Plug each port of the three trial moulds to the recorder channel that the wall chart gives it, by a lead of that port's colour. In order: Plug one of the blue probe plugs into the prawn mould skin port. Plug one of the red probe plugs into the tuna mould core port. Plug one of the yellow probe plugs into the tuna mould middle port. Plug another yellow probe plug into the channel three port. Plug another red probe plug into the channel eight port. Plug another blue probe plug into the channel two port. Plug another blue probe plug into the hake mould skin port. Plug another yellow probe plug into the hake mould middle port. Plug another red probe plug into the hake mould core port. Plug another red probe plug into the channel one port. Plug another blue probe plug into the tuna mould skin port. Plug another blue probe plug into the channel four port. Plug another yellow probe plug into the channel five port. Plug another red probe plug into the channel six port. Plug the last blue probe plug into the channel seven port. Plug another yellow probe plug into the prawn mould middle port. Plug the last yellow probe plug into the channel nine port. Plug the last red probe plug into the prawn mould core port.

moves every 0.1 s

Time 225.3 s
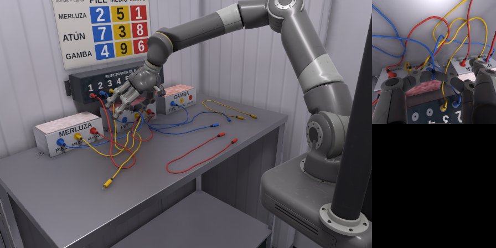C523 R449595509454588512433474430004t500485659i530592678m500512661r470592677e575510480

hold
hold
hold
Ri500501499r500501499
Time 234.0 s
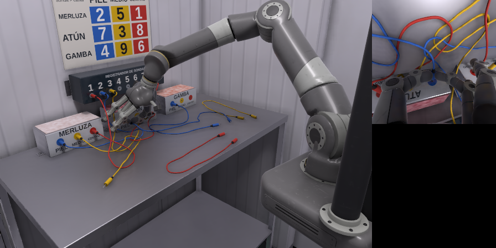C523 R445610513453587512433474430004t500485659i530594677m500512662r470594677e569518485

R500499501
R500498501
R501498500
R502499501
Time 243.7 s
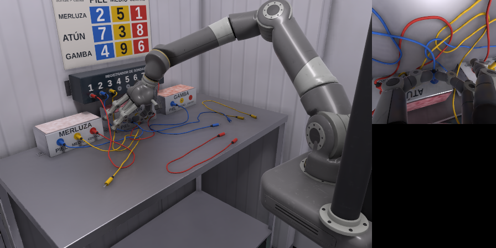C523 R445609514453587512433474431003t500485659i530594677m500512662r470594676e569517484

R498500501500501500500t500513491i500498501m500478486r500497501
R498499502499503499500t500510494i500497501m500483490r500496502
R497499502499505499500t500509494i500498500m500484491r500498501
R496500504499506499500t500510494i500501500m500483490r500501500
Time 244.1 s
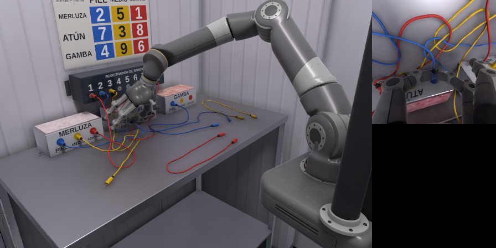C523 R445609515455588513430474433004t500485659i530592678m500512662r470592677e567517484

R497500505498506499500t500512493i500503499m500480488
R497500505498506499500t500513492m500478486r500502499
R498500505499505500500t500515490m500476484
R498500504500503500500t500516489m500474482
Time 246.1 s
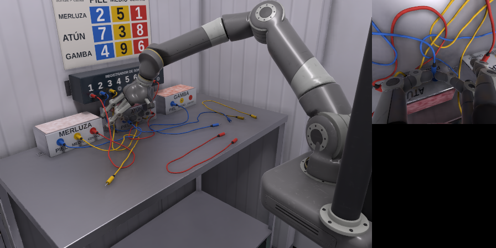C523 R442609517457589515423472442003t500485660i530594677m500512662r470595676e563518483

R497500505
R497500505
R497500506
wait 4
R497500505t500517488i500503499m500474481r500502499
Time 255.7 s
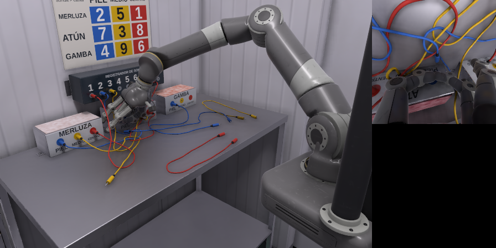C523 R440611517453588513433475430000t500492657i530594676m500508661r470585680e563521485

R496499497
R498498498
R499499499
R500500500
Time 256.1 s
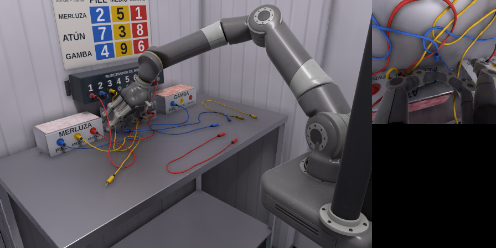C523 R440611517454588513433475430000t500492657i530594676m500508661r470585680e563521485

R501502501
R501503501
R500504500
R498503498
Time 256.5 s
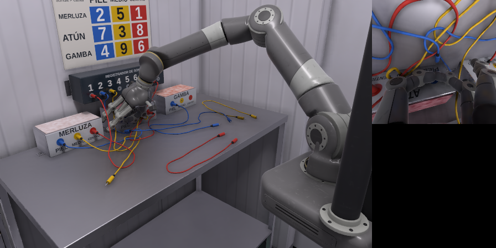C523 R440611518454588513433475430000t500492657i530594676m500508661r470588679e563521485

R496503496
hold
hold
hold
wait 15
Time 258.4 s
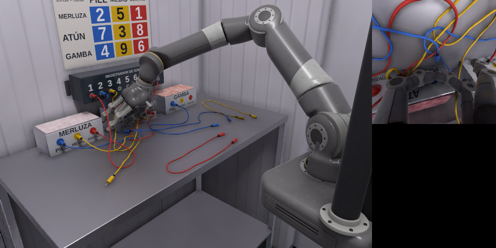C523 R440611517453587513433474430000t500492657i530594676m500508661r470587680e563521485

hold
hold
hold
hold
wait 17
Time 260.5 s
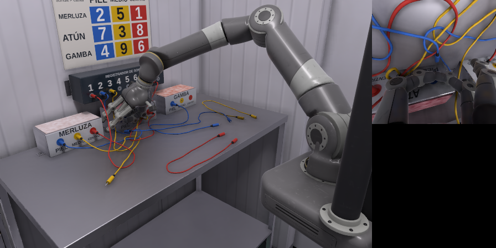C523 R440611517453587513433474430000t500492657i530594676m500508661r470587680e563521485

hold
hold
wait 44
R501501499
R504500500
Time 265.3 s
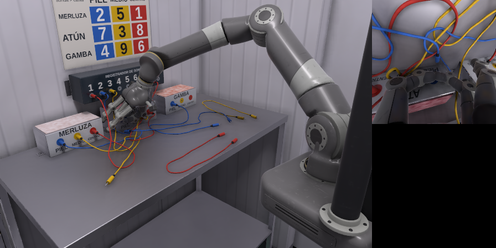C523 R440611517453588513433475430000t500492657i530594676m500508661r470588679e564521485

R508498497
R512496492
R517492486
R520489482
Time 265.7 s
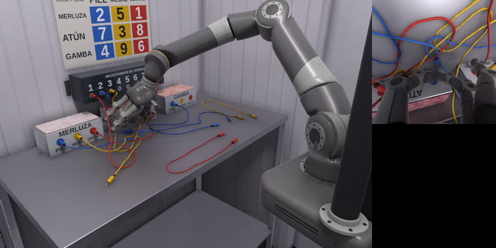C523 R445609514453588512434475429000t500492657i530594676m500508661r470593677e568517484

R521487483e521484491
R519487486
R514491492
R507495496
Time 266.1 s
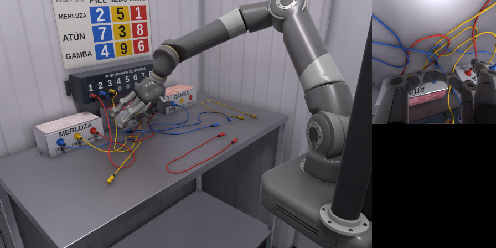C523 R453604508453587513434475429000t500492657i530595676m500508661r470594677e577510480

R502498498
Rt500506496i500497501m500487491r500498501
Rt500503497i500491503m500490493r500493503
Rt500501498i500491503m500493495r500491503
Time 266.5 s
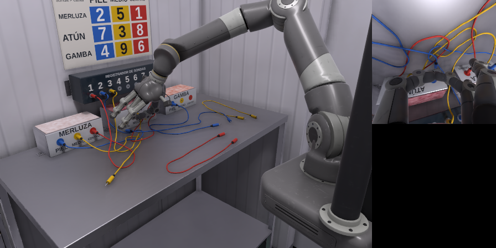C523 R454604508453587512434475429000t500492657i530591677m500509661r470592678e577510479

Rt500501498i500491503m500494496r500491503
Rt500499500i500500501m500498498r500499500
R501500500500497500500t500498500i500506498m500499498r500506498
R503500500501491499500t500493500i500517493m500505499r500517492
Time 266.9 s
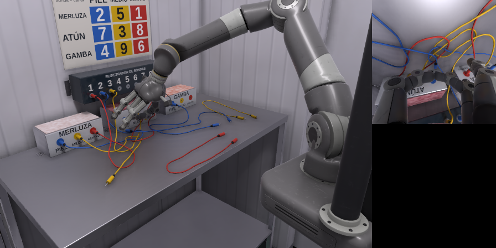C523 R454604508453588511437475427000t500489657i530589679m500509660r470589679e578510480

R505500500503485498500t500488501i500525487m500511500r500529485
R506500500504479497500t500487501i500530482m500513500r500531481
R507500500504476497500i500520487m500509500
R508501499504475497500t500496500i500513490m500504500r500512490
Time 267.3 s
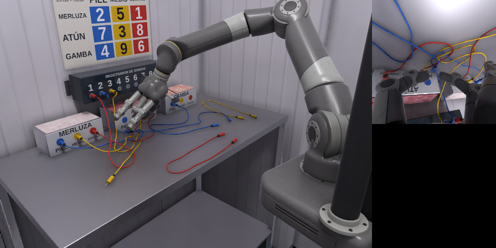C523 R457604508455589501463482409022t500477658i530619662m500521660r470621660e581515486

R508501499504475497500i500507494
R507500499504475498500t500501500m500499500
R507500500505476499500
R508501499505476499500
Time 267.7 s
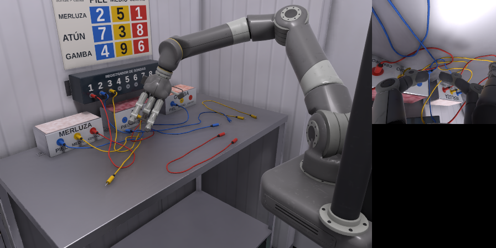C523 R461604507458590491499490400021t500477658i530624657m500521660r470625657e584522492

R506507498505478499500m500499500
R505518500503485499500t500501500
R503524499501491500500m500499500e500516511
R501523499t500501500e500513509
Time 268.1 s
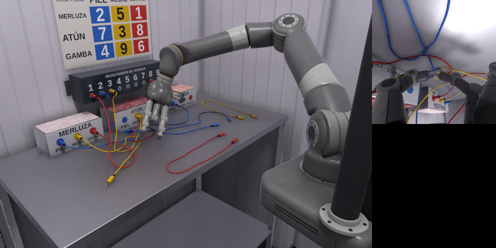C523 R463611507461591487520494402020t500478658i530624657m500520660r470625656e584528496

R500518500e499508505
R500512500e499505503
R500508500e499503502
R500504500t500501500e499501501
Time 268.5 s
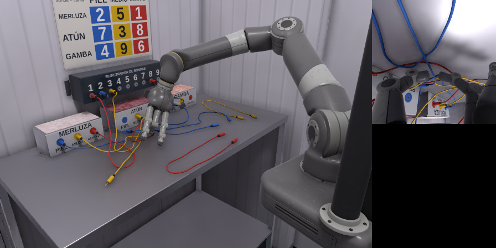C523 R463617507461591487520494402019t500478658i530624657m500520660r470625656e584530497

Re499501500
R500501500
R500501500
R500501500
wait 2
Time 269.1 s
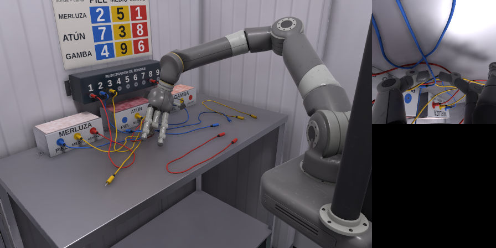C523 R463617507461591487520494402018t500478658i530624657m500520660r470625656e584531497

Rt500503500m500497500
Rt500505500m500495500
Rm500495500
Rt500504500m500495500
Rt500503500m500495500
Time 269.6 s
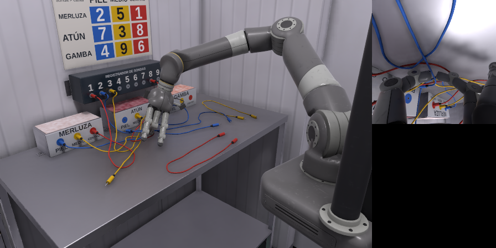C523 R463617507461591487520494402010t500482658i530624657m500515660r470625656e584531497

Rt500503500m500495500
Rt500504500m500495500
Rt500504500m500495500
Rt500504500m500495500
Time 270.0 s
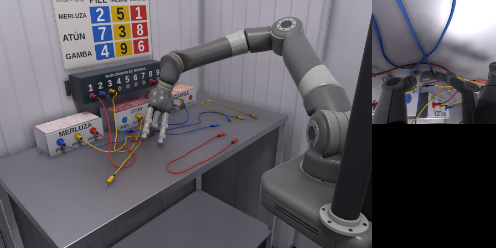C523 R463617507461591487520494402000t500486658i530624657m500509660r470625656e584531498

Rt500505500m500495500
Rm500495500
Rt500506499
Rt500506496i500498502m500490494r500497502
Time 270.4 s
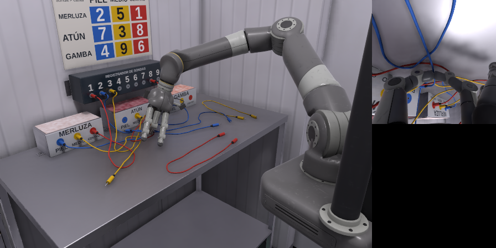C523 R463617507461591487520494402000t500488660i530624657m500507662r470625656e584531498

Rt500512491i500494505m500480486r500493506
Rt500518487i500493506m500472479r500493506
R500499500t500517487i500492506r500492506
R500497500i500492506m500473480r500492506
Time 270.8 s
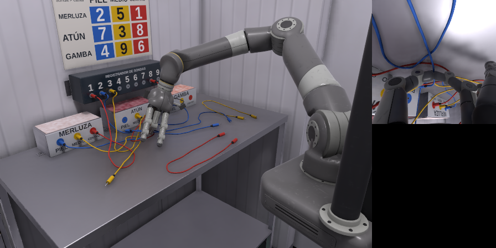C523 R463617507461591487520494402000t500489660i530618663m500507662r470618663e584531497

R501492499i500492506r500492506
R502486498i500492505r500492505
R503480497i500492505r500492505
R504474496i500492505r500492505
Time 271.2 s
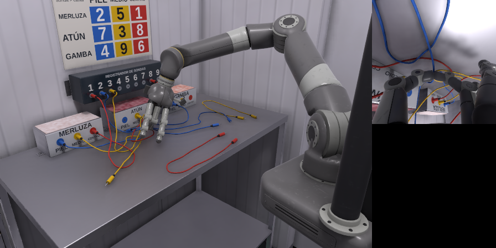C523 R463611506461591487520494402000t500489660i530608669m500507662r470608669e585528496

R506468495i500492505r500492505
R509464495500499500500i500492504r500492504
R511463495499498501500i500493503r500493503e513489493
R513464495498498501500i500495502r500495502
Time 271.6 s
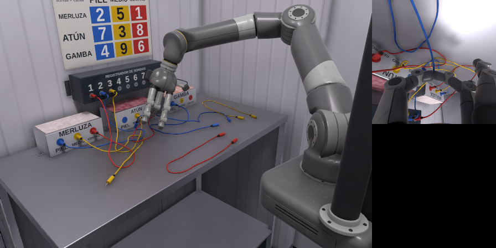C523 R466598504460591487521495402000t500489660i530599674m500507662r470599674e590521492

R518468492497497501500i500496502r500497502
R521474486497497501500r500498501
R524485479
R525497474499499500500
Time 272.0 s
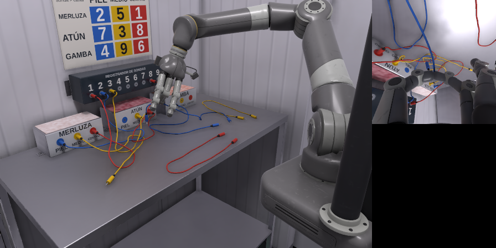C523 R476585498459590482524492403000t500489660i530594676m500507662r470595676e600516488

R525507473
R525515476
R523523484
R520530492
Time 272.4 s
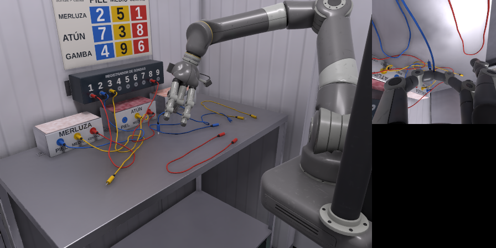C523 R487591488459590482525492403000t500489660i530594677m500507662r470595676e611514484

R517534500
R517535503
R519534505e514514507
R521532506
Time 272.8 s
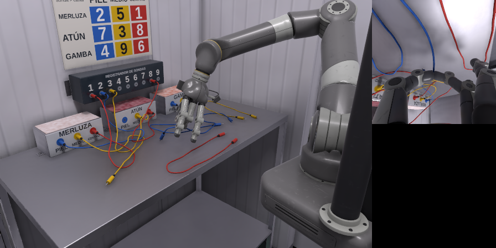C523 R495606489460590481525491404000t500489660i530594677m500507662r470595676e617519486

R523527507
R522523506
R518517504
R512511503
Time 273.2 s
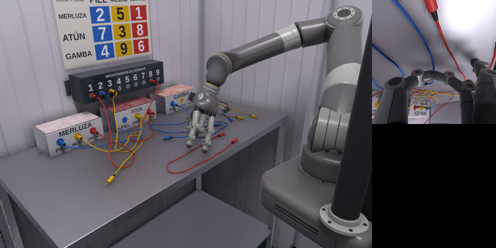C523 R504616492459589481525491404000t500489660i530596676m500507662r470595676e624523487

R508508502
R505507501
hold
hold
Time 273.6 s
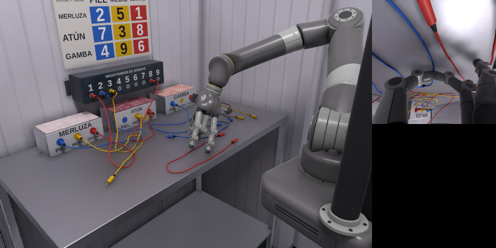C523 R506618493460589479523488404000t500489660i530599674m500507662r470595676e625524488

hold
hold
hold
hold
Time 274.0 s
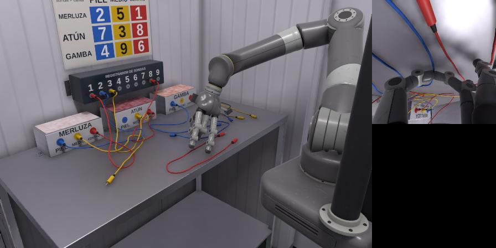C523 R506618493460589479523488404000t500489660i530599674m500507662r470595676e625524488

hold
hold
hold
hold
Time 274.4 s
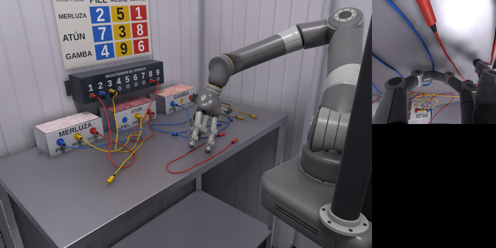C523 R506618493460589479523488404000t500489660i530599674m500507662r470595676e625524488

hold
hold
hold
hold
